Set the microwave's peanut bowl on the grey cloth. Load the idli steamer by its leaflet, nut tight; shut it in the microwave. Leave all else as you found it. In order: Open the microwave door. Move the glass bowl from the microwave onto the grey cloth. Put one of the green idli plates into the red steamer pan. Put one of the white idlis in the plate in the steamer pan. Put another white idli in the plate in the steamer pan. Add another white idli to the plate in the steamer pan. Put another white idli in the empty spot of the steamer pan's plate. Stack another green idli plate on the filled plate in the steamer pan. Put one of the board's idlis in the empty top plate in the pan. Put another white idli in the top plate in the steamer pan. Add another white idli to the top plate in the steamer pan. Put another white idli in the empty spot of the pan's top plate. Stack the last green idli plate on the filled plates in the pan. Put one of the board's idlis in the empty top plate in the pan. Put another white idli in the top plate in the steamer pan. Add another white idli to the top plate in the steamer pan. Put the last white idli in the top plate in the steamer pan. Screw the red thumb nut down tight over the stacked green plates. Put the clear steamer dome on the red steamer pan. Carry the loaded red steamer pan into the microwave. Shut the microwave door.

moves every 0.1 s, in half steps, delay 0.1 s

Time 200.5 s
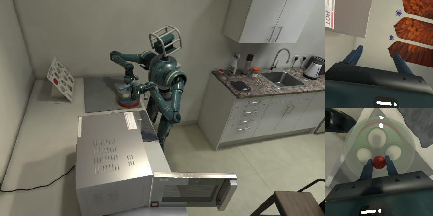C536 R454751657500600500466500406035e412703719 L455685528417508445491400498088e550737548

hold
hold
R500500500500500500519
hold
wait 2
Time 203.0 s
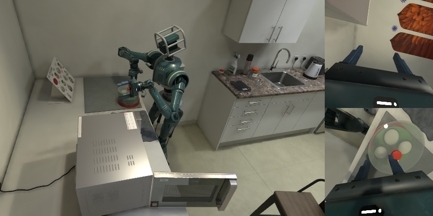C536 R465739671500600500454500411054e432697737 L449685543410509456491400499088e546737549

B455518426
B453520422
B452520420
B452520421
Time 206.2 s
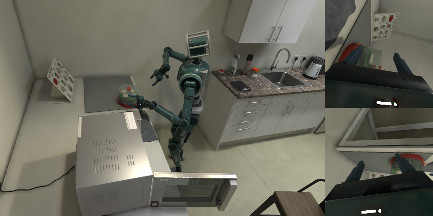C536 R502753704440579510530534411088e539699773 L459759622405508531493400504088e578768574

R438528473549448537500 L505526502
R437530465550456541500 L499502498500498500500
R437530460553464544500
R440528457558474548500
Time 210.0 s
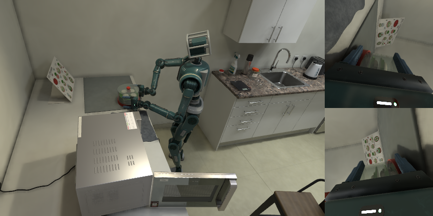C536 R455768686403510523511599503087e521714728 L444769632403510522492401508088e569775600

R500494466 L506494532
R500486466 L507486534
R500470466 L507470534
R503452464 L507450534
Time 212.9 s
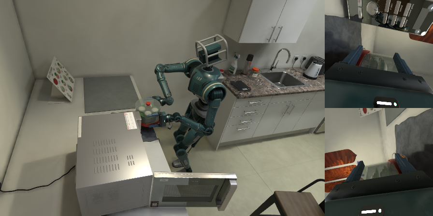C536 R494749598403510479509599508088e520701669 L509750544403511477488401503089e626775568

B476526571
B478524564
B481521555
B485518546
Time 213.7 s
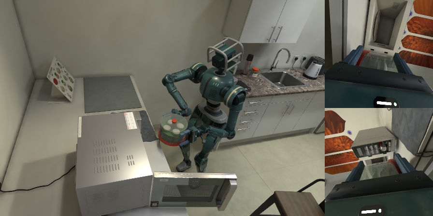C536 R532749552413510451506599510088e537701624 L562750505415511449488401499089e671775563

B501501498
B502502498
B503504499
B503505499
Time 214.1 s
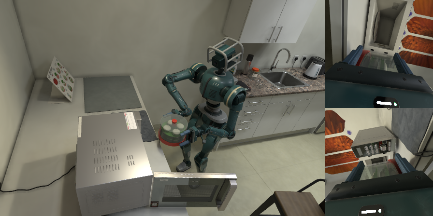C536 R531749552413510452506599510088e537701624 L561750505414511449488401499089e670775562

B504506498
B504506497
B505507497
B505508497
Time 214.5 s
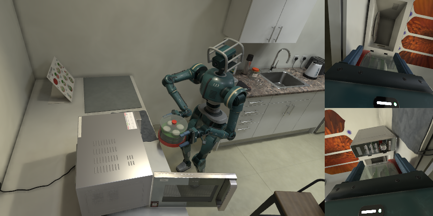C536 R531749549413510452506599510088e537701621 L560750502414511450488401499089e669775559

B506508497
B506508497
B506508497
B506509496
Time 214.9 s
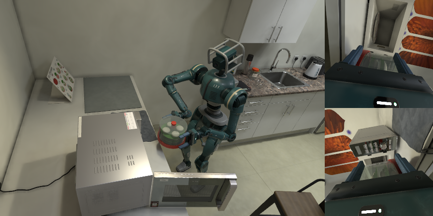C536 R530749547412510453506599510088e537701619 L559750499414511451488401500089e669775555

B506509496
B506509497
B506508497
B506507497
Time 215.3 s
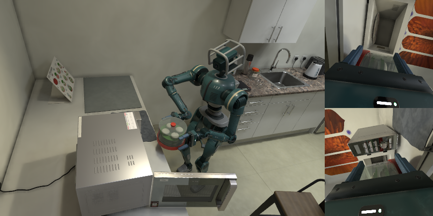C536 R529749543412510454507599510088e537701615 L558750495413511451488401500089e668775550

B505507497
B504506497
B504505498
B503504498
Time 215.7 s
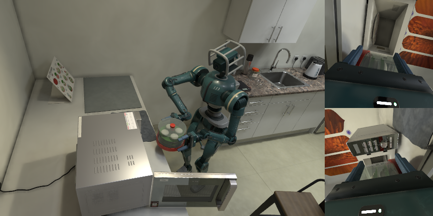C536 R528749541411510455507599510088e537701613 L556750493413511452488401500089e667775547

B502504499
B502503499
hold
hold
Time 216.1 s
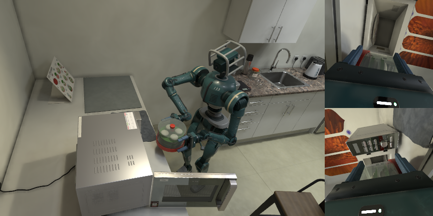C536 R528749539411510455507599510088e536701611 L556750491413511453488401500089e667775545

B500500500
B501502499
B502503499
B503504498
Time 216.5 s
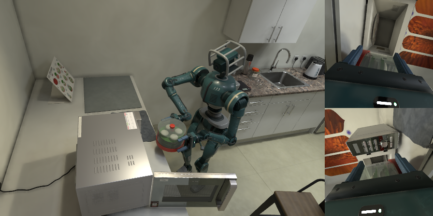C536 R528749539411510455507599510088e536701611 L556750491413511453488401500089e667775544

B504505498
B504506498
B505507498
B505507497
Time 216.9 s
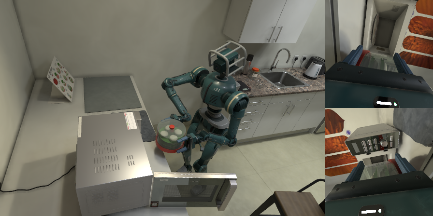C536 R527749536411510456507599510088e536701608 L555750488412511453488401500089e666775541

B506508496
B506508496
B506508497
B506508497
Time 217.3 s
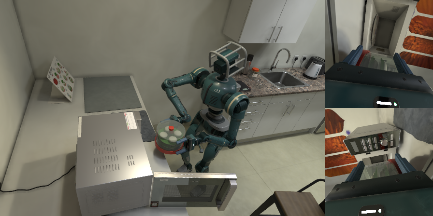C536 R526749533410510457507599510088e536701605 L553750485412511454488401500089e665775536

B506509497
B506509496
B506509496
B506508497
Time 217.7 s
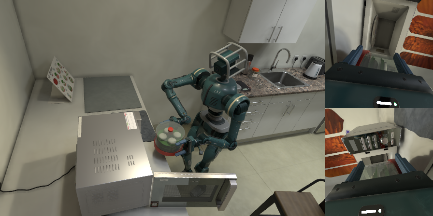C536 R525749531410510458507599509088e536701602 L552750482411511455488401500089e664775532

B506508497
B505507497
B505506497
B504506498
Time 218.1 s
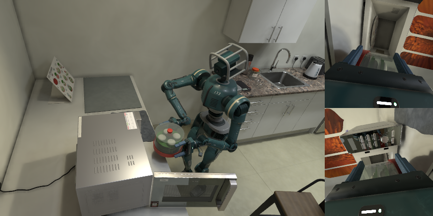C536 R524749528410510458507599509088e535701599 L550750478411511456488401500089e663775528

B504505498
B503504498
B502503499
B501503499
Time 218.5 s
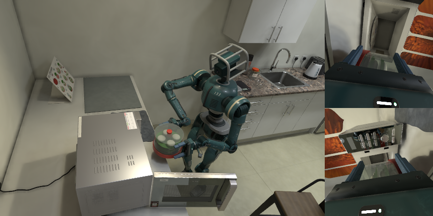C536 R523749526409510459507599509088e535701597 L549750476411511456488401500089e662775525

hold
hold
B501500500
B502502499
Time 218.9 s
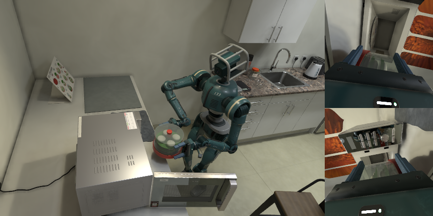C536 R523749525409510459507599509088e535701597 L549750476411511456488401500089e662775524

B503503499
B503504498
B503505498
B504506498
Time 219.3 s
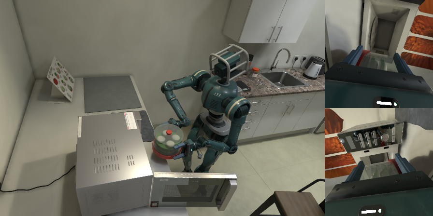C536 R523749524409510459507599509088e535701595 L548750475410511457488401500089e662775522

B505506498
B505507497
B505508497
B506508497
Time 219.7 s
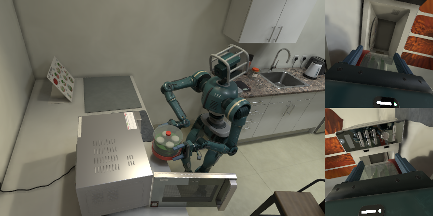C536 R522749521409510460507599509088e534701592 L547750472410511458488401501089e661775518

B506508497
B506509496
B506509496
B506509496
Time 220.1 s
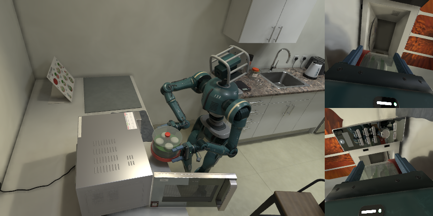C536 R521749518409510461507599509088e534701590 L545750469410511458488401501089e660775515

B506508497
B506508497
B506508497
B506508497
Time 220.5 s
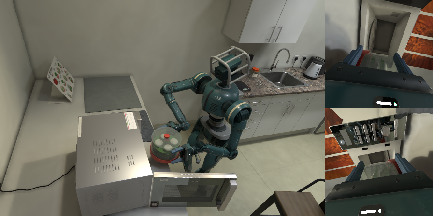C536 R520749515408510462507599509088e534701586 L544750465409511459488401501089e659775510

B505507497
B504506497
B504505498
B503504498
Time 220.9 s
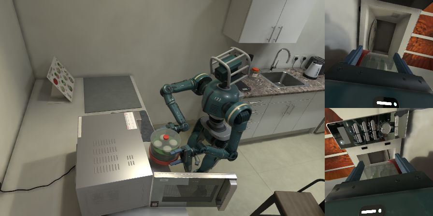C536 R518749513408510463507599509088e533701583 L542750462409511460488401501089e657775506

B503504499
B502503499
hold
hold
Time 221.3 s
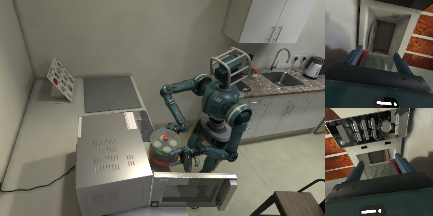C536 R518749511408510463507599509088e533701582 L542750461409511460488401501089e657775504

B500501500
B501502499
B502503499
B503503498
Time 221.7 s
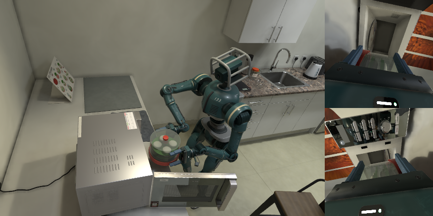C536 R518749511408510463507599509088e533701581 L542750460409511461488401501089e657775504

B504504498
B504505498
B504507498
B505507497
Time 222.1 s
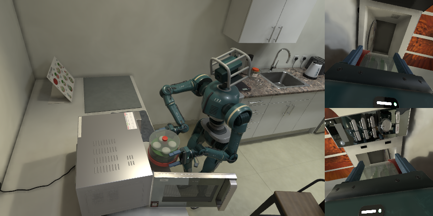C536 R517749509407510464508599509088e532701580 L540750459409511461488401501089e656775502

B505508497
B506508497
B506508497
B506508496
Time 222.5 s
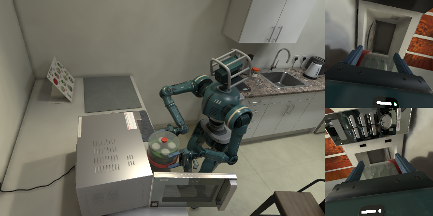C536 R516749506407510464508599509088e532701577 L539750456408511462488401501089e655775498

B506509496
B506509496
B506509497
B506508497
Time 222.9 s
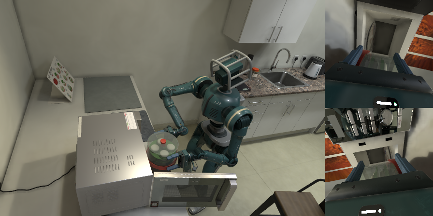C536 R515749503407510466508599509088e531701574 L537750452408511463488401501089e653775493

B506508497
B506507497
B505507497
B504506497
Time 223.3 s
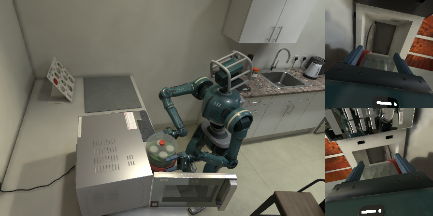C536 R513749500406510466508599509088e531701571 L535750449407511464488401501089e652775489

B504506498
B504505498
B503504498
hold
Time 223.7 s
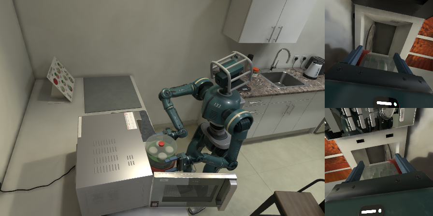C536 R512749498406510467508599509088e530701568 L534750447407511464488401501089e651775485

B501501500
hold
hold
B501502499
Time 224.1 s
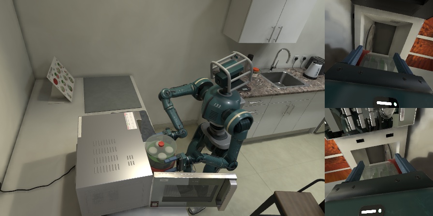C536 R512749498406510467508599509088e530701568 L534750446407511464488401501089e651775485

B502503499
B503504498
B503504498
B504505498
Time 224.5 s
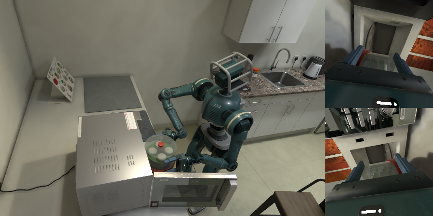C536 R512749497406510467508599509088e530701567 L533750445407511465488401501089e650775483

B504506498
B505507497
B505508497
B506508497
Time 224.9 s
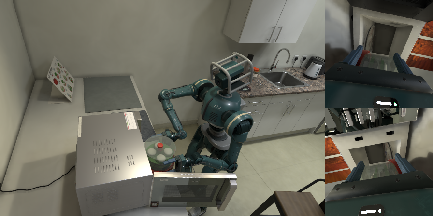C536 R511749494406510468508599509088e529701564 L531750443407511466488401502089e649775479

B506508497
B506509496
B506509496
B506509496
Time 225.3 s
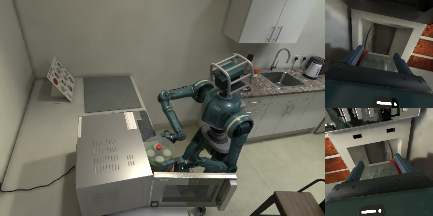C536 R509749492405510469508599508088e529701561 L530750440406511466488401502089e648775476

B506508497
B506508497
B506508497
B506508497
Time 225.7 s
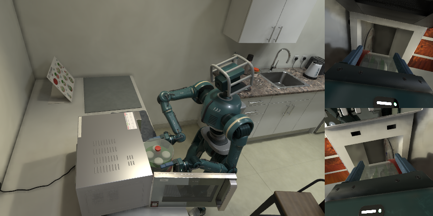C536 R508749488405510470508599508088e528701558 L528750436406511467488401502089e646775471

B505507497
B505506497
B504506497
B504505498
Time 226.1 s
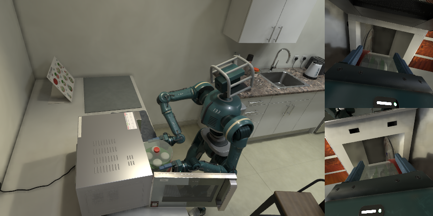C536 R506749486405510471508599508088e527701555 L526750434406511468488401502089e644775468

B503504499
B502503499
hold
B501501499
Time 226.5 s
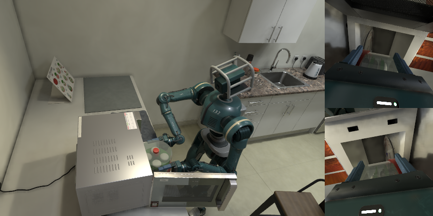C536 R506749485405510471508599508088e527701554 L525750432406511469488401502089e644775465

B502503499
B504506498
B506508497
B504506498
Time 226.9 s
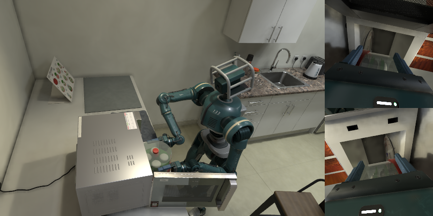C536 R505749483405510472508599508088e526701552 L524750430405511469488401502089e643775463

hold
hold
hold
hold
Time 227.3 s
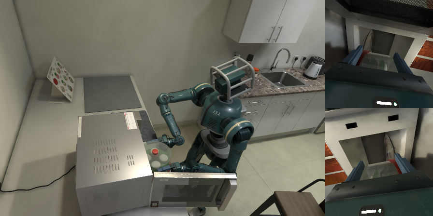C536 R505749482405510472508599508088e526701551 L524750430405511469488401502089e642775462

hold
hold
R519490471
R503490469493492498500 L470492529506510504500
R480490465 L447492523
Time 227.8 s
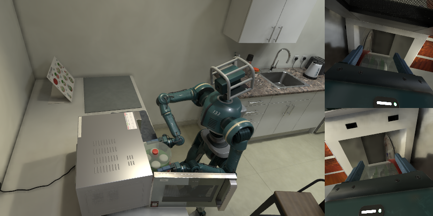C536 R505749482405510472508599508088e526701551 L524750430405511469488401502089e642775462

R466492462493494498500 L432494518507512506500
R461492461 L430494519
R465492460493494498500 L432490518506512504500
R463490461 L431488521
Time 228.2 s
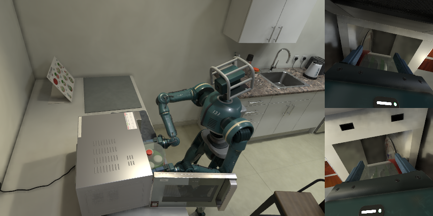C536 R495749480404511474509599508088e526701552 L513750428405511471488401502089e633774458

R462492457493494498500 L427490518506510504500
R459492456493494498500 L423492517507512506500
R460492451493494498500 L424490515507512506500
R459490450493494498500 L427490516
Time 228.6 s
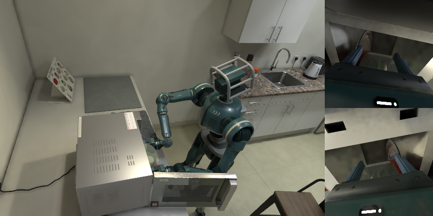C536 R481750478403511477509599508088e526702552 L498751424404511475488401503089e618769453

R459488450 L425490516508510503500
R459490450 L423490517
R459492445 L425488516
R459492445 L425488516
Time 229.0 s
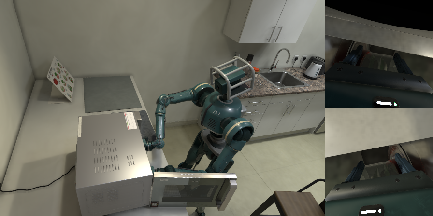C536 R469749474403511478509599508088e527704550 L485751421404512476487401503089e609765450

R459490445 L426486518
R461490444 L426488518
R468496446 L431492522507506506500
R479504446 L441500525
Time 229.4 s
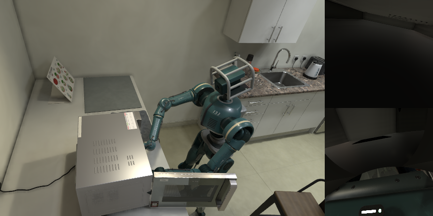C536 R454749470403510478509599508088e531710543 L470751416404511476488401502089e594754448

R498512451 L459506531
R517516455 L475510535
R526516458 L486508540
R527512459491488499500 L488504541
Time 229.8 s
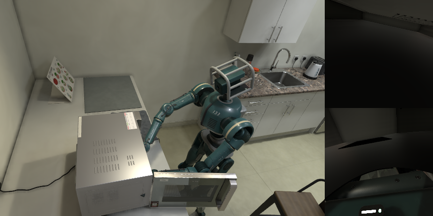C536 R448753469403511479509599508088e534714540 L465755415404511476488401502089e591751448

L488502541
R528502457
hold
hold
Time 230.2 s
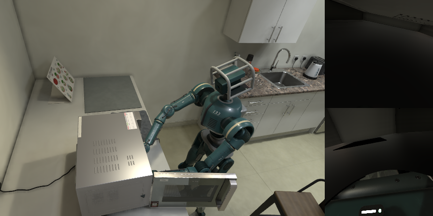C536 R448754469403509478508599507088e536717539 L465755415404510476489401503088e591751448

hold
R528502461 L487500537
R523502470494490496500 L489500528507506502500
R517502478 L492500518
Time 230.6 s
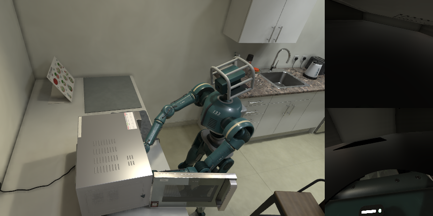C536 R448754469403509478508599507088e535717539 L465755415404510476489401503088e591751448

R513500484497494497500 L496500512505504502500
R509500490 L498500507505502502500
R505500492 L501500504
R502500495497498499500 L501500502503500501500
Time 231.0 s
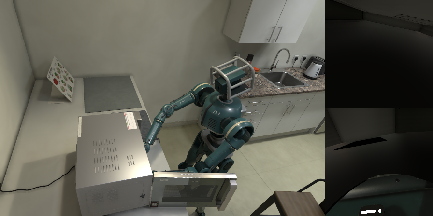C536 R449754469403509477508599507088e534716540 L465755415403510476489401502088e591751447

R502498495499500498500 L502500499
R500498496 L502500499500498500500
hold
hold
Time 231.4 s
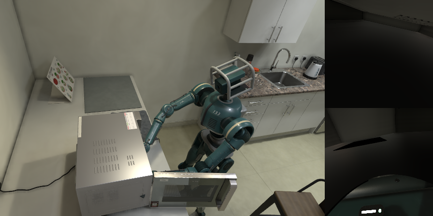C536 R448754469403510477509599507088e535716540 L465755414404510475489401503088e591751448

hold
R500498500 L501498497
R501496504 L502496495
R507490506 L507490497
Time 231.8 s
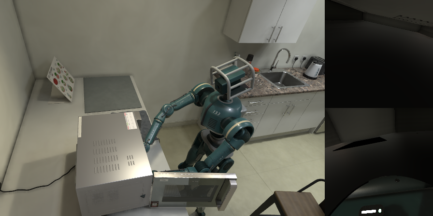C536 R448754469403510477509599507088e534716540 L465755414404510475489401502088e591751448

R517486506 L519488504
R539488511 L539490513
R557492519 L559492518
R573496523 L573494523
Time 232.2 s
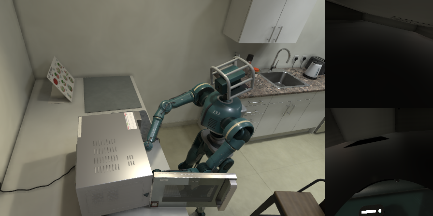C536 R454752470403510477509599507088e531712544 L471753416404510475489401502088e595755448

R585496525500502500500 L584494527
R592496526 L589496530
R594498528 L592498533e585542519
R594498528 L594498532e586536518
